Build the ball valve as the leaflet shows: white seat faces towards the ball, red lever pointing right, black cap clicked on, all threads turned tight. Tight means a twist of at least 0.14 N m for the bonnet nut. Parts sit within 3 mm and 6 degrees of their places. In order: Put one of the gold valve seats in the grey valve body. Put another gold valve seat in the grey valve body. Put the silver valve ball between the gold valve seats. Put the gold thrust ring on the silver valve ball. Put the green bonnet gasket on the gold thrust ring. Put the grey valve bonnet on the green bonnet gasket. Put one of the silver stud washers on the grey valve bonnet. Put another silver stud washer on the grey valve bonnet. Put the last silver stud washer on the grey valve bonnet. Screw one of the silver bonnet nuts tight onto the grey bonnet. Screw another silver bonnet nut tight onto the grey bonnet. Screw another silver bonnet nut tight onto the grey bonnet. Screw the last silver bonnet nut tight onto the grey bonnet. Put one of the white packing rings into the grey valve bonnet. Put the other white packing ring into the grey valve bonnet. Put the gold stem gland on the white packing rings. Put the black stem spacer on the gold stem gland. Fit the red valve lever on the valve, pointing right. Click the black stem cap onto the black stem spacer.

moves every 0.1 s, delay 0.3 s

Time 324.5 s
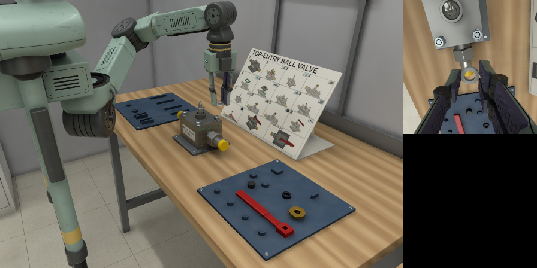C527 R515592482501600500593499536025e443554527

R488509516
R495511507
R499510502
R500506500
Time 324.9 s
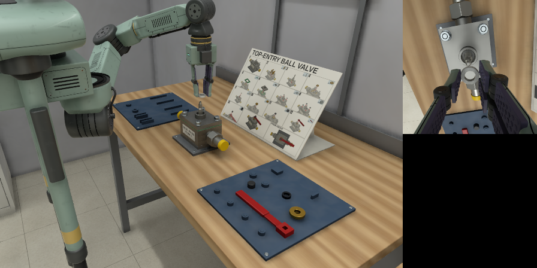C527 R503592497501600500593499536025e425560531

hold
hold
hold
R500502500
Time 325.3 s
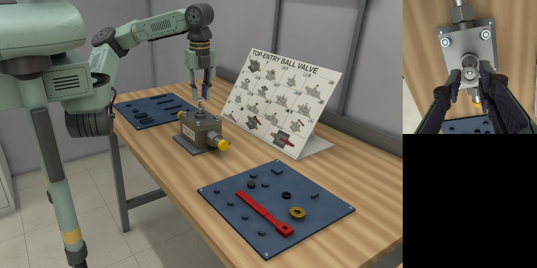C527 R502596498500600500593500536025e423562532

R500504500e496494497
R500506500e494491496
R500508500e495493497
R500512500e496498499
R500516500e498504501
R500517500e499508503
